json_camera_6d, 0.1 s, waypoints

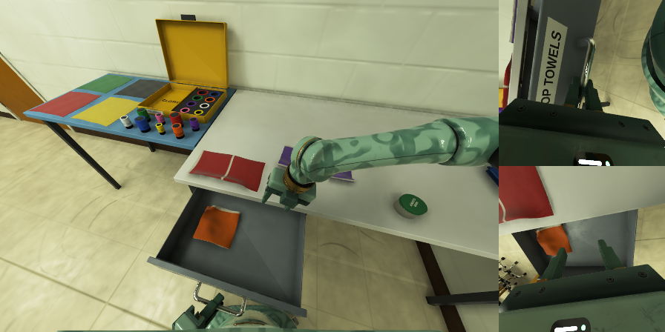R 78 107 484, -24 59 77, 93 36 2, 59. L -87 382 467, 55 -16 82, -14 95 28, 12. Base. Head 0 49. Camera 1300, 0 -66 -75
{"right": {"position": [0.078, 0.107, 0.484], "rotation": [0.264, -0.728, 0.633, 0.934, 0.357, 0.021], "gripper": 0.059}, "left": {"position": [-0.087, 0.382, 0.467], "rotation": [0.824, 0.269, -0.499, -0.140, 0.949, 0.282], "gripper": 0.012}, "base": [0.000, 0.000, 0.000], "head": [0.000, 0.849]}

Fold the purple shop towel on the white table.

{"right": {"position": [0.113, 0.078, 0.478], "rotation": [0.263, -0.726, 0.636, 0.939, 0.345, 0.005], "gripper": 0.062}, "left": {"position": [-0.086, 0.382, 0.466], "rotation": [0.827, 0.273, -0.492, -0.151, 0.950, 0.274], "gripper": 0.000}, "base": [0.000, 0.000, 0.000], "head": [-0.017, 0.847]}
